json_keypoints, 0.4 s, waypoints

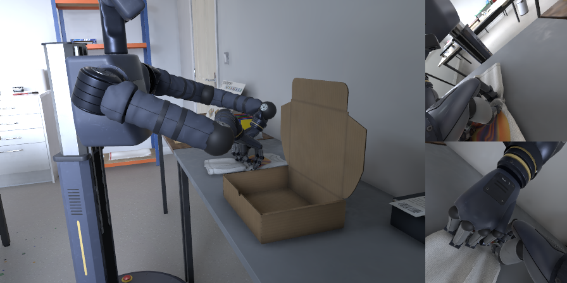R 471 179 18, 1 1 -100, 94 34 1, 0, tips 16 47 120, 19 61 125, 4 60 125, -13 54 122, -28 56 109. L 440 265 17, 0 1 -100, 94 34 0, 2, tips 13 -43 122, 20 -60 125, 4 -59 125, -13 -55 122, -28 -56 109. Base. Camera 418 -1044 433, -7 97 -25, 100 7 -4
{"right": {"points": [469.8, 178.1, 138.2, 461.4, 175.9, 18.1, 480.2, 182.8, 18.3], "thumb": [15.6, 46.7, 120.2], "index": [19.0, 60.8, 125.1], "middle": [4.1, 59.7, 125.4], "ring": [-12.7, 54.2, 121.9], "little": [-28.0, 55.9, 109.4]}, "left": {"points": [440.0, 264.7, 137.1, 449.8, 269.1, 17.1, 429.4, 261.7, 17.1], "thumb": [13.3, -42.7, 121.7], "index": [19.8, -59.5, 125.2], "middle": [3.5, -59.3, 124.8], "ring": [-13.2, -54.9, 122.4], "little": [-27.6, -56.0, 109.2]}, "base": [0.0, 0.0, 0.000]}

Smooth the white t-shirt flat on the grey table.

{"right": {"points": [472.5, 178.1, 141.1, 463.0, 175.1, 21.0, 482.4, 182.1, 21.1], "thumb": [20.8, 75.1, 101.6], "index": [19.8, 36.5, 114.3], "middle": [4.8, 46.2, 119.3], "ring": [-12.6, 53.9, 121.7], "little": [-27.9, 56.5, 109.4]}, "left": {"points": [441.1, 265.4, 139.0, 450.0, 269.6, 19.0, 431.2, 262.8, 19.1], "thumb": [20.4, -77.8, 100.5], "index": [19.8, -34.6, 114.1], "middle": [4.5, -47.4, 119.4], "ring": [-12.2, -52.9, 121.4], "little": [-27.6, -55.0, 109.2]}, "base": [0.0, 0.0, -0.001]}
